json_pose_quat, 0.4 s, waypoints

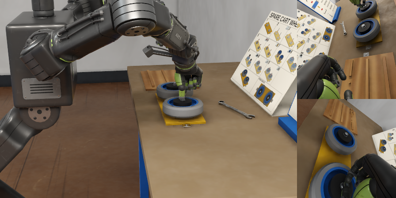R 430 -63 52, 1 3 -100, 31 95 3, 2, tips 17 34 106, 18 58 108, 7 45 63, -10 42 56, -22 41 51. L 425 370 119, -1 -1 -100, -50 86 0, 11, tips 17 -28 106, 17 -66 108, 6 -44 74, -9 -40 66, -21 -39 59. Base. Camera 206 -1455 508, 8 95 -31, 100 -9 -2
{"right": {"position": [0.430, -0.063, 0.052], "rotation": [0.004, 0.159, 0.987, 0.016], "gripper": 0.002, "thumb": [0.017, 0.034, 0.106], "index": [0.018, 0.058, 0.108], "middle": [0.007, 0.045, 0.063], "ring": [-0.010, 0.042, 0.056], "little": [-0.022, 0.041, 0.051]}, "left": {"position": [0.425, 0.370, 0.119], "rotation": [0.005, 0.261, -0.965, 0.003], "gripper": 0.011, "thumb": [0.017, -0.028, 0.106], "index": [0.017, -0.066, 0.108], "middle": [0.006, -0.044, 0.074], "ring": [-0.009, -0.040, 0.066], "little": [-0.021, -0.039, 0.059]}, "base": [0.000, 0.000, 0.000]}

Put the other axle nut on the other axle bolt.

{"right": {"position": [0.429, -0.064, 0.051], "rotation": [0.006, 0.252, 0.968, 0.015], "gripper": 0.000, "thumb": [0.017, 0.039, 0.104], "index": [0.020, 0.051, 0.105], "ring": [-0.010, 0.043, 0.056], "little": [-0.021, 0.041, 0.052]}, "left": {"gripper": 0.012, "thumb": [0.018, -0.028, 0.107], "index": [0.017, -0.066, 0.107], "middle": [0.006, -0.043, 0.074], "ring": [-0.009, -0.040, 0.065], "little": [-0.022, -0.039, 0.059]}}
